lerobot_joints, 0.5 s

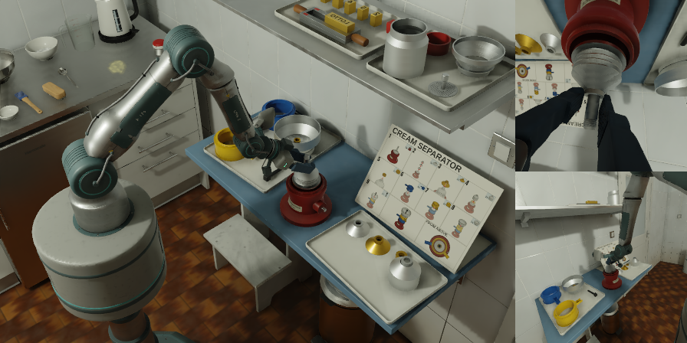R joints 2 44 119 0 -36 9, 688 -28 207, 80 -4 -61, 14 98 12, 29. Torso joints 368. Base. Camera -69 -1250 1449, 32 67 -67, 89 -46 -4
{"j1.pos": 2.3, "j2.pos": 44.3, "j3.pos": 119.0, "j4.pos": 0.5, "j5.pos": -36.3, "j6.pos": 8.5, "grip.pos": 32, "t1.pos": 367.9, "forward.pos": 0.0, "left.pos": 0.0, "turn_left.pos": 0.0}

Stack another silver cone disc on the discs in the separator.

{"j1.pos": 2.3, "j2.pos": 44.4, "j3.pos": 119.0, "j4.pos": 0.6, "j5.pos": -36.2, "j6.pos": 8.5, "grip.pos": 50, "t1.pos": 367.8, "forward.pos": 0.1, "left.pos": -0.1, "turn_left.pos": 0.0}
